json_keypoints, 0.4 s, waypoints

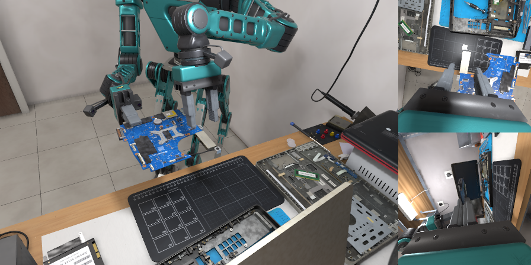R 620 91 911, 68 73 0, 0 0 -100, 4. L 601 257 958, 25 24 -94, 73 -69 1, 47. Camera 1094 399 1319, -75 -23 -62, -31 95 4
{"right": {"points": [538.5, 3.1, 910.6, 620.2, 91.0, 923.1, 620.2, 91.0, 898.8]}, "left": {"points": [571.6, 228.3, 1070.6, 625.5, 234.6, 958.5, 577.2, 280.3, 957.6]}}

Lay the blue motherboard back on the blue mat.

{"right": {"points": [538.1, 3.3, 910.8, 619.8, 91.0, 922.2, 619.9, 91.2, 901.8]}, "left": {"points": [581.3, 233.8, 1032.8, 631.6, 242.9, 919.9, 586.6, 284.8, 920.0]}}
